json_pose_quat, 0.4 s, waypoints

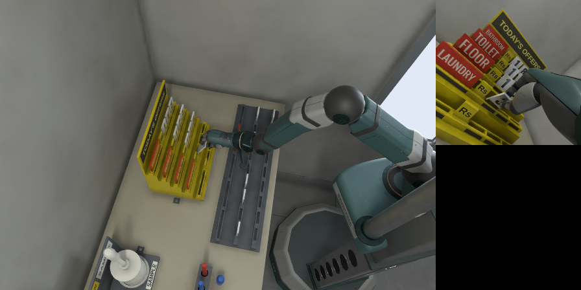R 398 575 95, 31 45 -84, 41 73 55, 0, tips 15 39 124, 16 55 125, 7 45 63. Base. Camera -200 691 1245, 45 -13 -88, -22 -98 3
{"arm": {"position": [0.398, 0.575, 0.095], "rotation": [0.095, 0.248, 0.926, 0.269], "gripper": 0.000, "thumb": [0.015, 0.039, 0.124], "index": [0.016, 0.055, 0.125], "middle": [0.007, 0.045, 0.063]}, "base": [0.000, 0.000, 0.000]}

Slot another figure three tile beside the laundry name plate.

{"arm": {"position": [0.403, 0.580, 0.095], "rotation": [0.068, 0.253, 0.951, 0.166], "thumb": [0.016, 0.048, 0.121], "index": [0.018, 0.046, 0.122]}, "base": [0.000, 0.000, 0.001]}
